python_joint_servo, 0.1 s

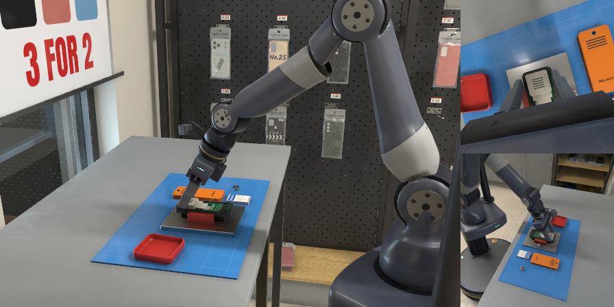R joints -23 29 96 11 28 161, 522 217 59, 38 25 -89, 56 -83 0, 53. Torso joints 431. Camera -278 862 518, 68 -66 -32, -70 -72 0
arm.servo_j([-0.400, 0.514, 1.679, 0.186, 0.483, 2.806])
arm.gripper.move(0.053)
torso.move(0.431)

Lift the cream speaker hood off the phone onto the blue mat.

arm.servo_j([-0.401, 0.515, 1.676, 0.182, 0.486, 2.810])
arm.gripper.move(0.026)
